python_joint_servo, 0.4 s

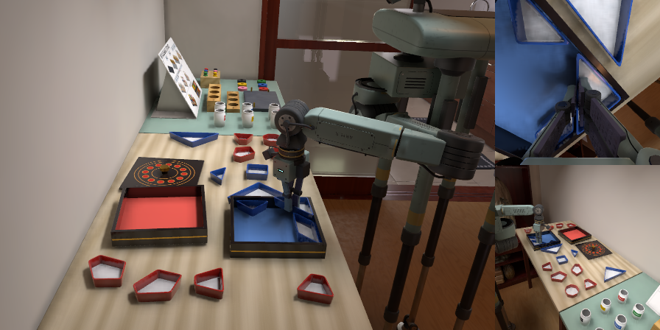R joints -105 96 80 131 73 95 18, 485 203 47, -7 -7 -100, -71 -70 10, 2. Torso joints 578. Base. Camera 677 1177 621, -7 -90 -43, -100 6 4
arm.servo_j([-1.829, 1.684, 1.390, 2.293, 1.273, 1.664, 0.307])
arm.gripper.move(0.002)
torso.move(0.578)
base.move(0.000, 0.000, 0.000)

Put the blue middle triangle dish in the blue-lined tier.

arm.servo_j([-1.830, 1.668, 1.426, 2.303, 1.310, 1.646, 0.305])
arm.gripper.move(0.000)
